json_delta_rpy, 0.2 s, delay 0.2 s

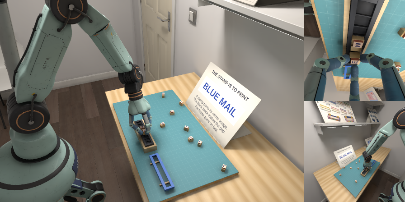R 363 -34 81, 7 -40 -91, 93 -31 21, 20, tips 0 -19 146, 18 10 146, -12 8 144. Base. Camera 169 -698 755, 26 76 -60, 94 -35 -3

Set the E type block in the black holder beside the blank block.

{"arm": {"position": {"x": -0.2, "y": 0.3, "z": -1.6}, "rotation": {"roll": -0.1, "pitch": 0.5, "yaw": -0.7}, "grip": 0.04}}
